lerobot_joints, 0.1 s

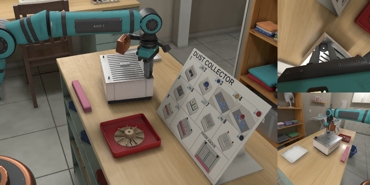R joints 34 20 72 0 88 -144, 721 -444 129, 1 0 -100, -94 -34 0, 26. Camera -144 -1240 775, 60 59 -54, 70 -71 1
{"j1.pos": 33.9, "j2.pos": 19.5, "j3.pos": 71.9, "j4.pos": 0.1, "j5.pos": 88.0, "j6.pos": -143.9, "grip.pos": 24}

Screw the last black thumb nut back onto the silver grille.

{"j1.pos": 33.9, "j2.pos": 19.6, "j3.pos": 71.8, "j4.pos": 0.0, "j5.pos": 88.0, "j6.pos": -133.3, "grip.pos": 0}
